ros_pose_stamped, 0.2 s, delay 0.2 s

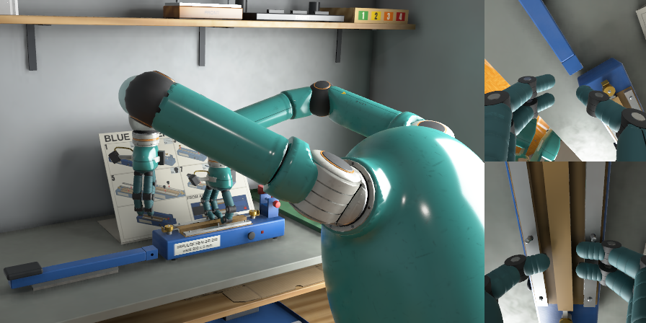R 509 -7 63, -5 4 -100, 95 -32 -6, 25, tips 0 -24 131, 12 19 131, -12 18 131. L 534 216 151, 0 0 -100, 58 -81 0, 23, tips 0 21 145, 12 -19 147, -12 -19 147. Base. Camera -426 1056 578, 61 -75 -24, -77 -63 2
right_pose: {position: {x: 0.5089, y: -0.0066, z: 0.0629}, orientation: {x: -0.812, y: -0.582, z: 0.009, w: 0.029}}
right_gripper: {position: 0.0249}
right_thumb: {thumb_x: 0.0000, thumb_y: -0.0237, thumb_z: 0.1307}
right_index: {index_x: 0.0115, index_y: 0.0186, index_z: 0.1312}
right_middle: {middle_x: -0.0115, middle_y: 0.0180, middle_z: 0.1309}
left_pose: {position: {x: 0.5338, y: 0.2161, z: 0.1507}, orientation: {x: 0.952, y: 0.305, z: -0.003, w: 0.002}}
left_gripper: {position: 0.0225}
left_thumb: {thumb_x: 0.0000, thumb_y: 0.0207, thumb_z: 0.1454}
left_index: {index_x: 0.0115, index_y: -0.0189, index_z: 0.1466}
left_middle: {middle_x: -0.0115, middle_y: -0.0191, middle_z: 0.1466}
base: {forward: 0.0000, left: 0.0000, turn_left: 0.000}

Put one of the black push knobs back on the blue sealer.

right_pose: {position: {x: 0.5089, y: -0.0066, z: 0.0630}, orientation: {x: -0.812, y: -0.582, z: 0.009, w: 0.029}}
right_thumb: {thumb_x: 0.0000, thumb_y: -0.0217, thumb_z: 0.1297}
right_index: {index_x: 0.0115, index_y: 0.0207, index_z: 0.1305}
right_middle: {middle_x: -0.0115, middle_y: 0.0199, middle_z: 0.1309}
left_pose: {position: {x: 0.5339, y: 0.2162, z: 0.1507}, orientation: {x: 0.952, y: 0.305, z: -0.003, w: 0.002}}
left_gripper: {position: 0.0228}
left_thumb: {thumb_x: 0.0000, thumb_y: 0.0202, thumb_z: 0.1458}
left_index: {index_x: 0.0115, index_y: -0.0192, index_z: 0.1467}
left_middle: {middle_x: -0.0115, middle_y: -0.0192, middle_z: 0.1465}
